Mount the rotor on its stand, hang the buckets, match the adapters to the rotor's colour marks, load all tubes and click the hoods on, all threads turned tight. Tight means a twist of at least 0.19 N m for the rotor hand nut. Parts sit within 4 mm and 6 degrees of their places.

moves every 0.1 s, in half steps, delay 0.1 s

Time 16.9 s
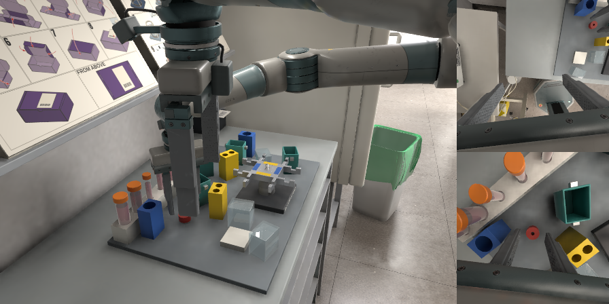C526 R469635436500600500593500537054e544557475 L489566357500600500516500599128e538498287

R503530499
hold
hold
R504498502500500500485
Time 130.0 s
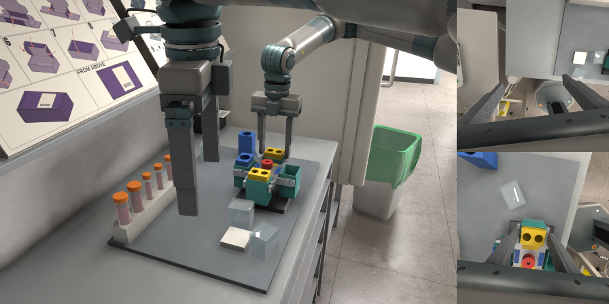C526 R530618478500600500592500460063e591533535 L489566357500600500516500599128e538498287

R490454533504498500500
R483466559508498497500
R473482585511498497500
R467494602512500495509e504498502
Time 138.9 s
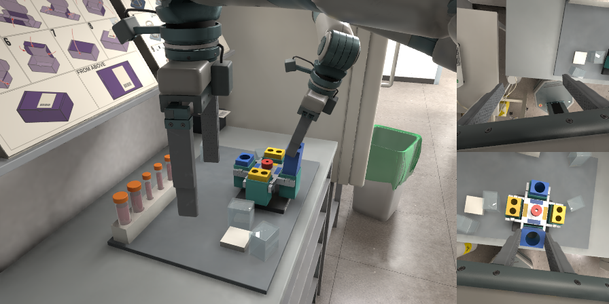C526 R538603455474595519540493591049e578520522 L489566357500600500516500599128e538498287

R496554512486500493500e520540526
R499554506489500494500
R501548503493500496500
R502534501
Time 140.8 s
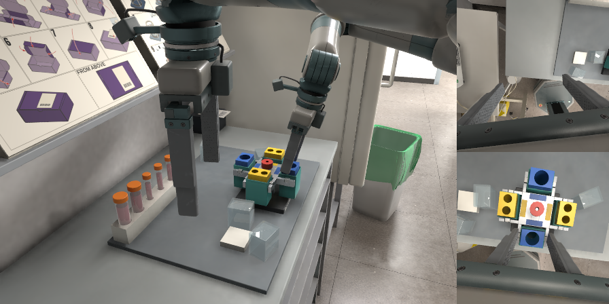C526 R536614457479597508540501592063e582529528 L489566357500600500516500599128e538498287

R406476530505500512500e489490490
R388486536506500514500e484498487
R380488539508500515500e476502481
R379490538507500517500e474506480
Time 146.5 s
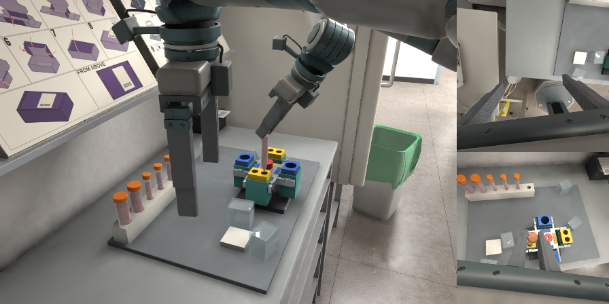C526 R518587448458584534562500578020e566511506 L488566357500600500516500599128e538498287

R503510499501500503500
R503522499
R503536499
R502544501
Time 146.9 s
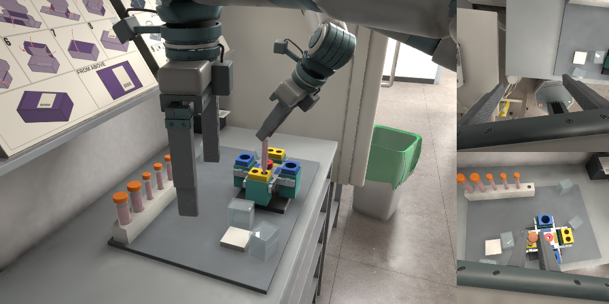C526 R519590448457583534562500578020e565512505 L489566357500600500516500599128e538498287

R502554501
R504564502
R503566499
R503562499
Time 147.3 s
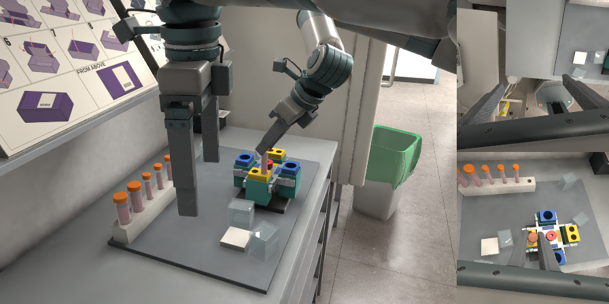C526 R519600448457583534562500578020e562519505 L489566357500600500516500599128e538498287

R503546499
R502530501e493518496
R504516502
hold
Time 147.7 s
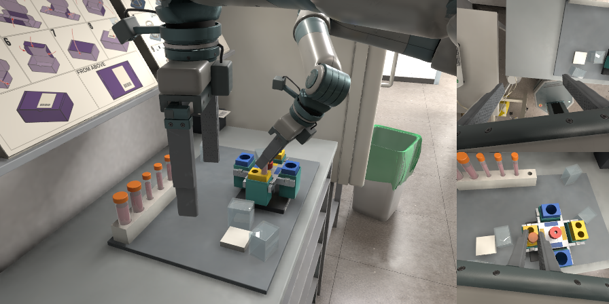C526 R519609448457583535562500578020e560525504 L488566357500600500516500599128e538498287

hold
hold
R503498499500500500514
hold
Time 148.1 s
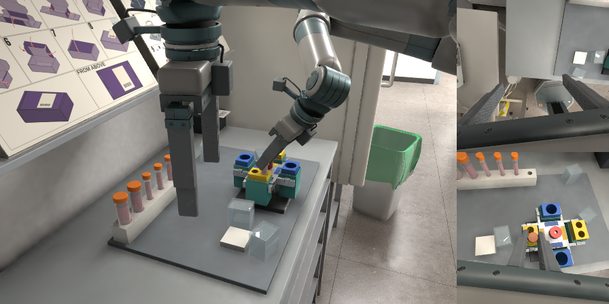C526 R519609448456583534562500578021e560525504 L489566357500600500516500599128e538498287

hold
hold
hold
hold
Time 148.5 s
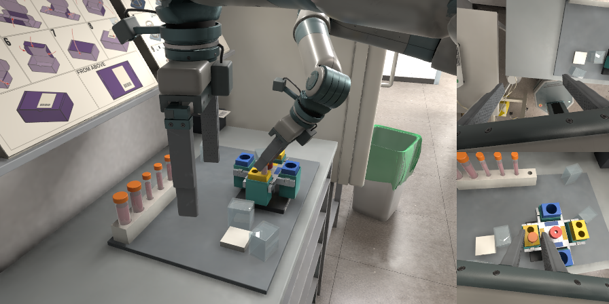C526 R519609448456583534562500578034e560525504 L489566357500600500516500599128e538498287

hold
R500474500
R495450502
R470442505500498500500
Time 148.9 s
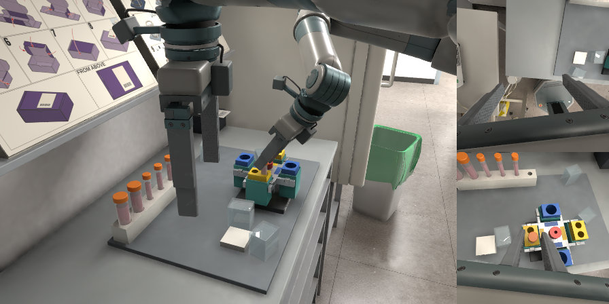C526 R518607448456583534562500579034e560524504 L488566357500600500516500599128e538498287

R443456509500494500500
R411478514500490500500
R387496518500488500500
R374506520500486500500
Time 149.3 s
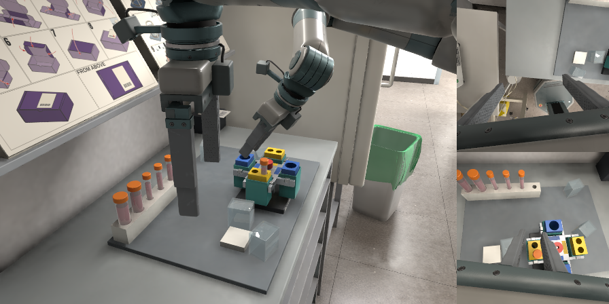C526 R507600450456583533559500581034e562520505 L489566357500600500516500599128e538498287

R370510520499486502500e488518489
R371508518499484502500
R371508518499484502500
R371508518501484503500
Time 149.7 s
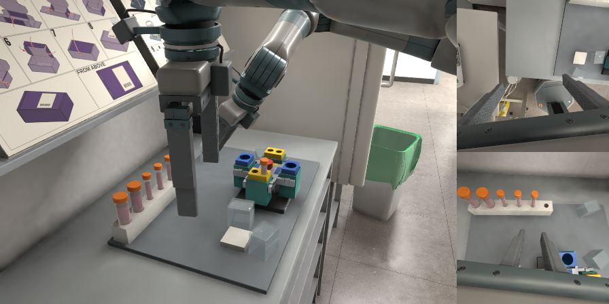C526 R484602453454584528552500586034e560523504 L488566357500600500516500599128e538498287

R368510519501484503500
R371510518501486503500
R380514518499486502500
R407522514499490502500
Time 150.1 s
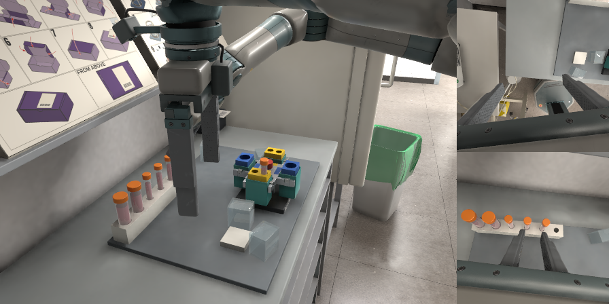C526 R460604457452584524544499590034e555528498 L488566357500600500516500599128e538498287

R436528510501492503500
R469522504
R488512501
hold
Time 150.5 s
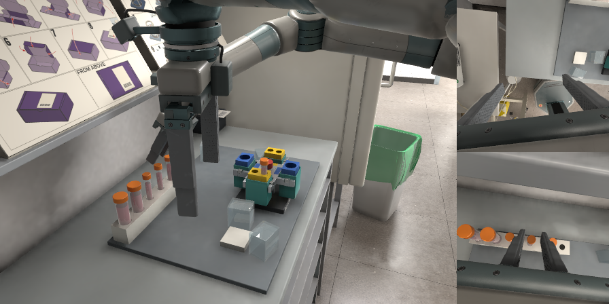C526 R449608459450584522540499592034e551533492 L488566357500600500516500599128e538498287

hold
hold
R504516500497498501500
R505532498
R504542500
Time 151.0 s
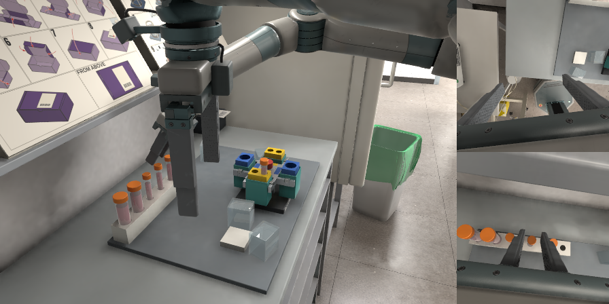C526 R449609459450584522540500592034e551534492 L489566357500600500516500599128e538498287

R504540500
R503526499
R503512499
hold
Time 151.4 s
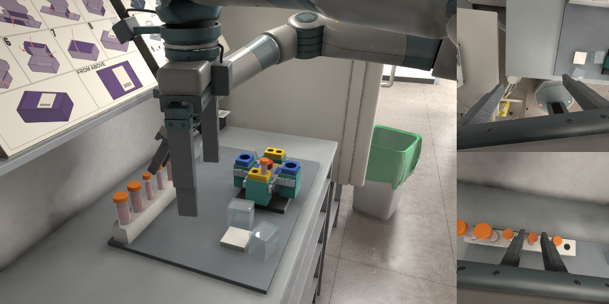C526 R449617459450584521539501592034e551538493 L488566357500600500516500599128e538498287

R504498502500500500496
hold
hold
R503498499
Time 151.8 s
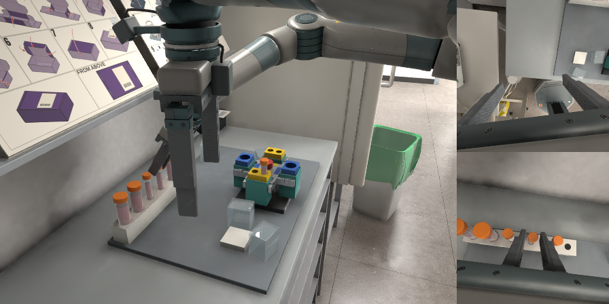C526 R449617459450584521539501592030e551538493 L489566357500600500516500599128e538498287

R503498499500500500487
hold
hold
hold
R503476499500500500496
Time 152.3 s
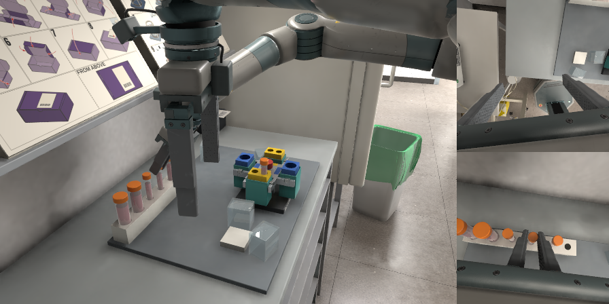C526 R449617459450584521539501592020e551538493 L489566357500600500516500599128e538498287

R503452499
R504428502
R509422500
R528420499
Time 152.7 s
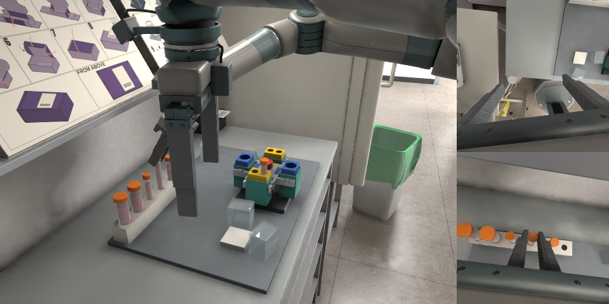C526 R449609459450584521539501592020e551535493 L488566357500600500516500599128e538498287

R551422493e520448522
R583430489e532444537
R608438487
R623448485
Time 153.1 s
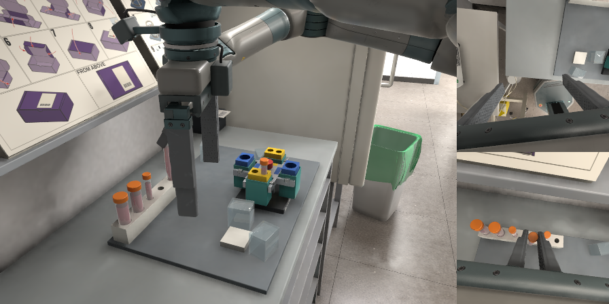C526 R459596457449583521539501592020e556525498 L488566357500600500516500599128e538498287

R627450485
R627450485
R627450485
R628450484
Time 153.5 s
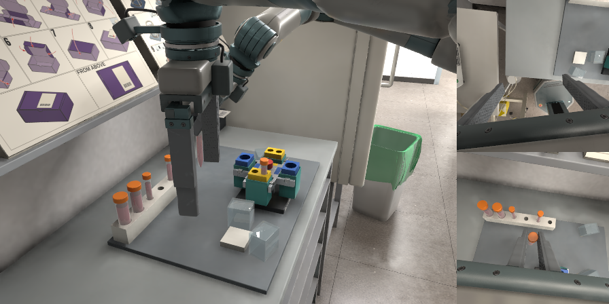C526 R481587454449583521539501592020e564517507 L489566357500600500516500599128e538498287

R626452483501500498500e539456525
R621456484
R611466486
R590498488
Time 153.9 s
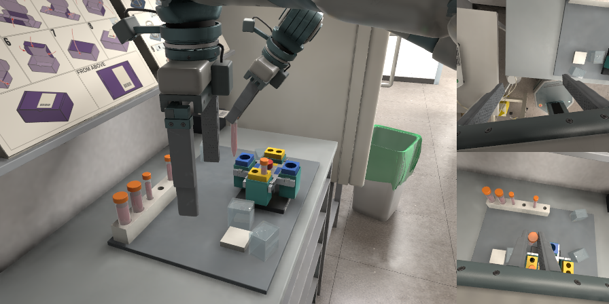C526 R502578451449583521539501592020e572509512 L489566357500600500516500599128e538498287

R563532492
R536556496
R517560498
R507540499
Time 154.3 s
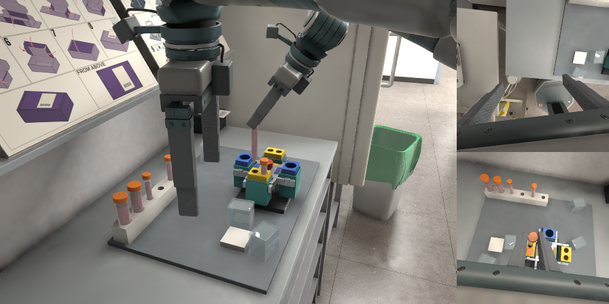C526 R513584450449584521539500592020e574510514 L489566357500600500516500599128e538498287

R503518499
R503502499
hold
hold
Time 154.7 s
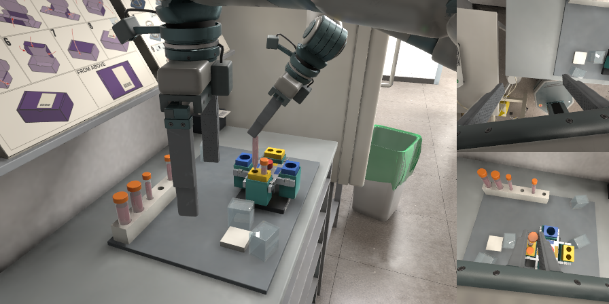C526 R513587450450584521539500592020e572513514 L489566357500600500516500599128e538498287

R502500501502500501500
R500502500501502503500
R502510501
R503518499
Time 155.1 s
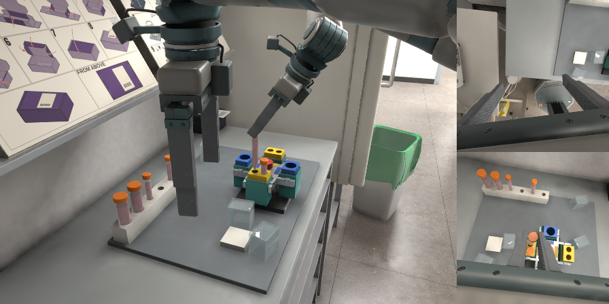C526 R513588450449583522540500592020e572513514 L489566357500600500516500599128e538498287

R504532500e489516494
R503542499
R502554501
R502564501
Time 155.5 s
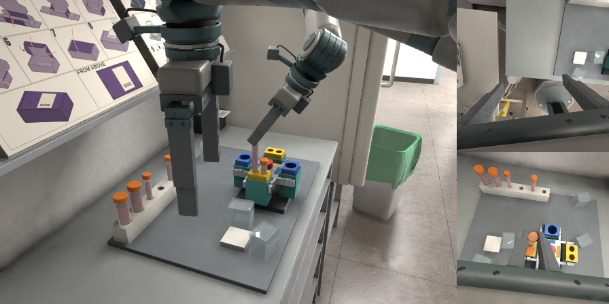C526 R513594450449583522540500592020e571515514 L489566357500600500516500599128e538498287

R502566501
R503562499
R503546499
R504532500
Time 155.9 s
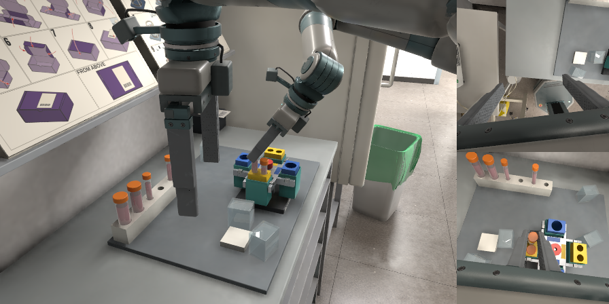C526 R513606450449583522540500592020e568523514 L488566357500600500516500599128e538498287

R504516500
hold
hold
hold
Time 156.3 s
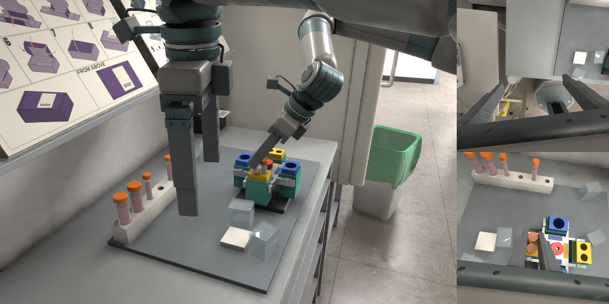C526 R513609450449583522540500592020e567526513 L489566357500600500516500599128e538498287

hold
R503498499500500500514
hold
hold
R500498500
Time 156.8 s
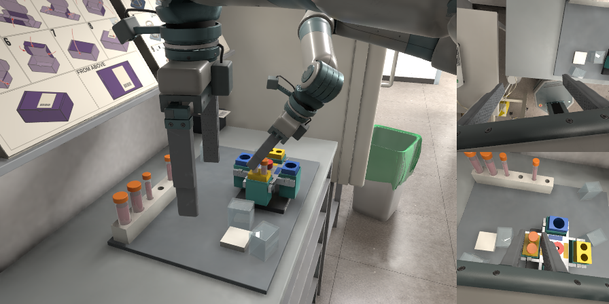C526 R513609450449583522540500592034e567526513 L489566357500600500516500599128e538498287

hold
hold
R503498499
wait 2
R502476501
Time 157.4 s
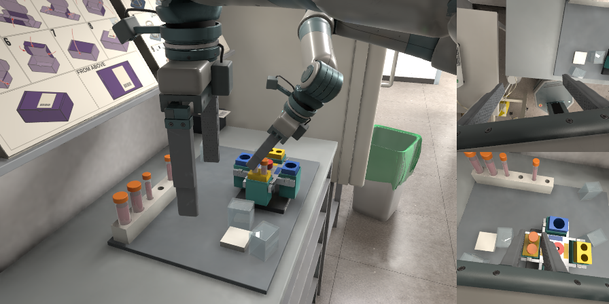C526 R513609450449583522540500592034e567526513 L489566357500600500516500599128e538498287

R496454503
R480444508
R459454514e511468501
R429474524e504486500
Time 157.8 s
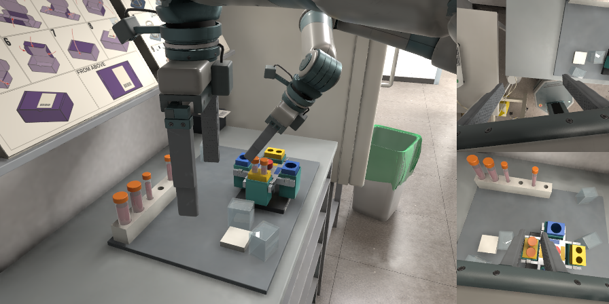C526 R511602451449583522540500592034e568523514 L489566357500600500516500599128e538498287

R406492532501500498509e496502495
R395504537e489516494
R389508539e485518490
R389510539e478524482
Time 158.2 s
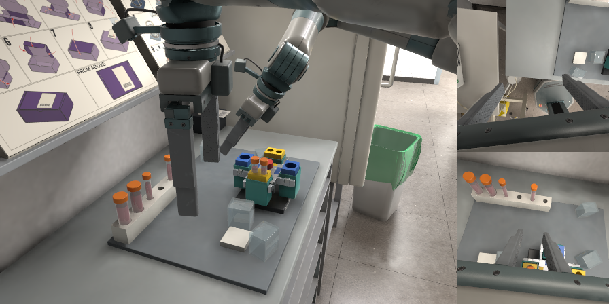C526 R494601457450584522540499592043e568521513 L488566357500600500516500599128e538498287

R387510540e475524478
R387510540e470524471
R387508540
R392512538
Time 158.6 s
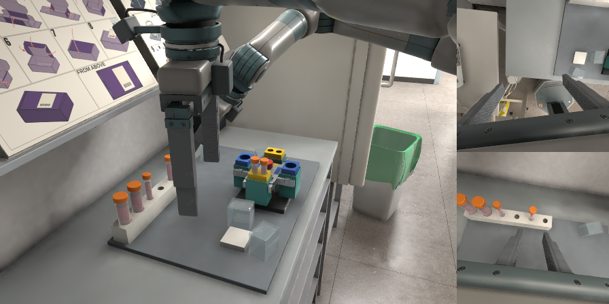C526 R473603464450584522540499592043e564525510 L489566357500600500516500599128e538498287

R398514535499500502500
R423522527
R448528518
R477522510
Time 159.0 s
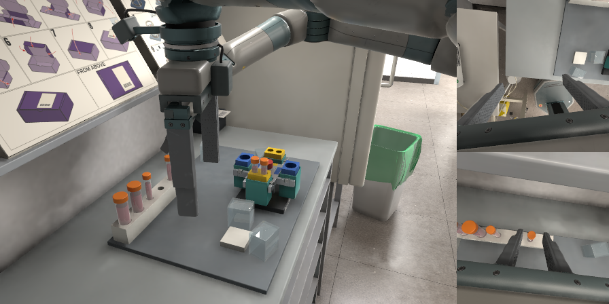C526 R456606470450584522540500592043e559529504 L488566357500600500516500599128e538498287

hold
hold
R503498499
hold
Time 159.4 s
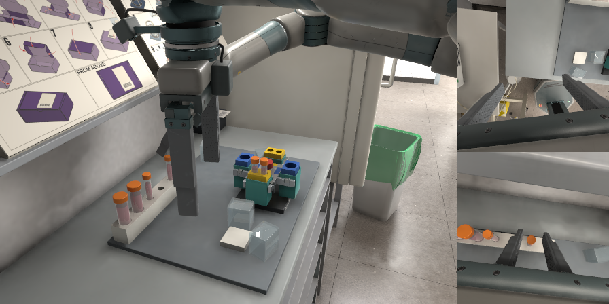C526 R454609471450584522540500592043e558532503 L489566357500600500516500599128e538498287

R501502498
R503516499500498500500
R503532499
R504540500
